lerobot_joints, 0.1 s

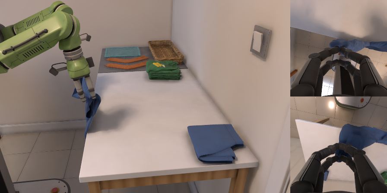R joints -14 -31 57 87 133 129 46, 427 -116 946, 17 3 -99, -20 98 0, 0, tips 19 -4 147, 18 5 147, -18 9 145, -18 -7 145. L joints -3 -44 53 104 131 130 -123, 363 195 945, 17 3 -99, 20 -98 0, 0, tips 19 8 144, 18 -6 142, -18 -5 142, -18 5 142. Torso joints 804. Base. Camera 538 -912 1336, 10 89 -45, 99 -12 -1
{"right_j1.pos": -13.5, "right_j2.pos": -31.5, "right_j3.pos": 57.0, "right_j4.pos": 87.1, "right_j5.pos": 133.2, "right_j6.pos": 128.9, "right_j7.pos": 45.6, "right_grip.pos": 0, "right_thumb_x.pos": 18.6, "right_thumb_y.pos": -3.7, "right_thumb_z.pos": 146.5, "right_index_x.pos": 18.4, "right_index_y.pos": 5.3, "right_index_z.pos": 147.1, "right_middle_x.pos": -18.4, "right_middle_y.pos": 8.6, "right_middle_z.pos": 145.2, "right_ring_x.pos": -18.4, "right_ring_y.pos": -6.6, "right_ring_z.pos": 145.1, "left_j1.pos": -2.5, "left_j2.pos": -43.8, "left_j3.pos": 52.7, "left_j4.pos": 103.9, "left_j5.pos": 130.9, "left_j6.pos": 129.6, "left_j7.pos": -123.5, "left_grip.pos": 0, "left_thumb_x.pos": 18.8, "left_thumb_y.pos": 8.4, "left_thumb_z.pos": 143.8, "left_index_x.pos": 18.4, "left_index_y.pos": -5.5, "left_index_z.pos": 142.5, "left_middle_x.pos": -18.4, "left_middle_y.pos": -4.8, "left_middle_z.pos": 142.2, "left_ring_x.pos": -18.4, "left_ring_y.pos": 4.7, "left_ring_z.pos": 142.4, "t1.pos": 803.7, "forward.pos": 0.0, "left.pos": 0.0, "turn_left.pos": 0.0}

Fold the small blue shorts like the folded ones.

{"right_j1.pos": -13.5, "right_j2.pos": -31.6, "right_j3.pos": 57.0, "right_j4.pos": 87.2, "right_j5.pos": 133.2, "right_j6.pos": 129.0, "right_j7.pos": 45.6, "right_grip.pos": 0, "right_thumb_x.pos": 18.5, "right_thumb_y.pos": 26.0, "right_thumb_z.pos": 126.4, "right_index_x.pos": 18.4, "right_index_y.pos": -36.4, "right_index_z.pos": 115.4, "right_middle_x.pos": -18.4, "right_middle_y.pos": -29.8, "right_middle_z.pos": 118.5, "right_ring_x.pos": -18.4, "right_ring_y.pos": 30.7, "right_ring_z.pos": 118.5, "left_j1.pos": -2.5, "left_j2.pos": -43.9, "left_j3.pos": 52.7, "left_j4.pos": 104.0, "left_j5.pos": 130.9, "left_j6.pos": 129.6, "left_j7.pos": -123.5, "left_grip.pos": 0, "left_thumb_x.pos": 18.8, "left_thumb_y.pos": -14.5, "left_thumb_z.pos": 130.2, "left_index_x.pos": 18.4, "left_index_y.pos": 25.0, "left_index_z.pos": 122.2, "left_middle_x.pos": -18.4, "left_middle_y.pos": 25.1, "left_middle_z.pos": 122.1, "left_ring_x.pos": -18.4, "left_ring_y.pos": -25.3, "left_ring_z.pos": 122.2, "t1.pos": 803.8, "forward.pos": 49.0, "left.pos": 12.2, "turn_left.pos": 0.1}
